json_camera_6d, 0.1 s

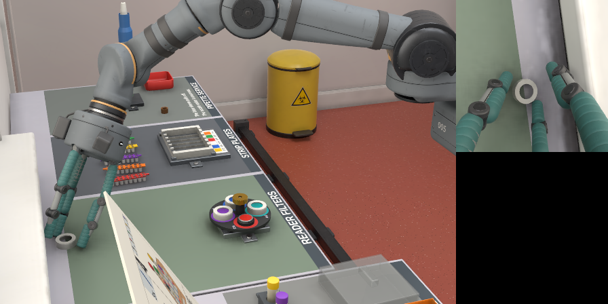R -271 133 1148, -32 94 -9, -46 -24 -86, 53. Camera 643, 0 -90 -43
{"arm": {"position": [-0.271, 0.133, 1.148], "rotation": [0.830, 0.236, -0.506, -0.456, -0.238, -0.858], "gripper": 0.053}}

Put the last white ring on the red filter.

{"arm": {"position": [-0.272, 0.134, 1.148], "rotation": [0.830, 0.238, -0.505, -0.454, -0.239, -0.858], "gripper": 0.053}}
